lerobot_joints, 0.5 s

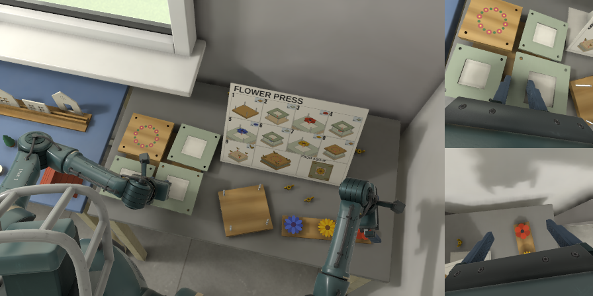R joints 48 50 -32 74 29 -96 -107, 542 -536 158, 15 -46 -87, -95 -32 0, 110. L joints 62 27 -90 121 32 -98 -80, 408 71 92, 50 9 -86, 18 -98 0, 34. Torso joints 390. Base. Camera 42 -307 1358, 39 18 -90, 42 -91 0
{"right_j1.pos": 48.1, "right_j2.pos": 49.9, "right_j3.pos": -31.8, "right_j4.pos": 74.4, "right_j5.pos": 29.5, "right_j6.pos": -96.4, "right_j7.pos": -106.8, "right_grip.pos": 100, "left_j1.pos": 62.0, "left_j2.pos": 27.2, "left_j3.pos": -89.7, "left_j4.pos": 120.5, "left_j5.pos": 32.2, "left_j6.pos": -98.0, "left_j7.pos": -79.7, "left_grip.pos": 31, "t1.pos": 390.4, "forward.pos": 0.0, "left.pos": 0.0, "turn_left.pos": 0.0}

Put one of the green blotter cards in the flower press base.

{"right_j1.pos": 48.1, "right_j2.pos": 49.9, "right_j3.pos": -31.8, "right_j4.pos": 74.3, "right_j5.pos": 29.5, "right_j6.pos": -96.4, "right_j7.pos": -106.8, "right_grip.pos": 100, "left_j1.pos": 64.0, "left_j2.pos": 24.7, "left_j3.pos": -90.4, "left_j4.pos": 117.1, "left_j5.pos": 33.6, "left_j6.pos": -91.1, "left_j7.pos": -88.3, "left_grip.pos": 28, "t1.pos": 390.5, "forward.pos": 0.0, "left.pos": 0.0, "turn_left.pos": 0.0}
